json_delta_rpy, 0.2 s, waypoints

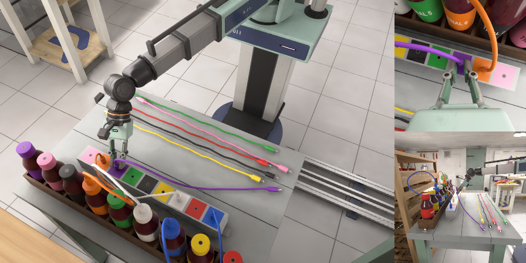R 811 -156 882, 55 18 -81, 32 -95 0, 15. Base. Camera 1108 287 1666, -52 -29 -80, -48 88 -1

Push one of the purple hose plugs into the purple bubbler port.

{"arm": {"rotation": {"roll": 0.3, "pitch": -0.1, "yaw": 0.1}, "grip": 0.00}, "base": {"forward": 0.0, "left": 0.5, "turn_left": 0.0}}
